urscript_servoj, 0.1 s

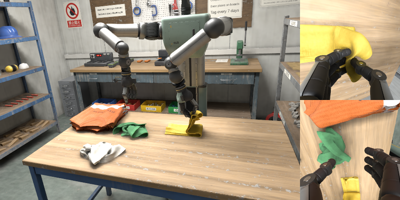R joints 106 61 -124 124 -69 -4 -29, 411 -309 985, 0 0 -100, -100 1 0, 65, tips 0 -42 145, 23 40 146, 0 40 146, -23 40 146. L joints 95 -1 -127 96 -74 4 94, 444 87 919, 0 35 -94, 1 94 35, 5, tips 0 10 144, 23 -7 145, 0 -13 147, -23 -8 145. Torso joints 849. Base. Camera 1663 291 1449, -89 -33 -33, -32 94 -8
servoj([1.8548, 1.0582, -2.1709, 2.1583, -1.1985, -0.0748, -0.5117]) # right
rq_move(124) # right
set_thumb([0.000, -0.042, 0.145]) # right
set_index([0.023, 0.040, 0.146]) # right
set_middle([0.000, 0.040, 0.146]) # right
set_ring([-0.023, 0.040, 0.146]) # right
servoj([1.6665, -0.0121, -2.2083, 1.6680, -1.2844, 0.0622, 1.6326]) # left
rq_move(244) # left
set_thumb([0.000, 0.010, 0.144]) # left
set_index([0.023, -0.007, 0.145]) # left
set_middle([0.000, -0.013, 0.147]) # left
set_ring([-0.023, -0.008, 0.145]) # left
set_torso([0.849])
set_base([0.000, 0.000, 0.0000])

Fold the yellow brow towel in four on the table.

servoj([1.8461, 1.0546, -2.1737, 2.1540, -1.1914, -0.0812, -0.5135]) # right
set_thumb([0.000, -0.041, 0.145]) # right
set_index([0.023, 0.041, 0.146]) # right
set_middle([0.000, 0.041, 0.147]) # right
set_ring([-0.023, 0.041, 0.146]) # right
servoj([1.6485, -0.1399, -2.2592, 1.5608, -1.2748, 0.1195, 1.6527]) # left
rq_move(255) # left
set_thumb([0.000, 0.003, 0.140]) # left
set_index([0.023, -0.005, 0.144]) # left
set_middle([0.000, -0.005, 0.144]) # left
set_ring([-0.023, -0.006, 0.144]) # left
set_torso([0.852])
set_base([0.000, 0.000, 0.0003])
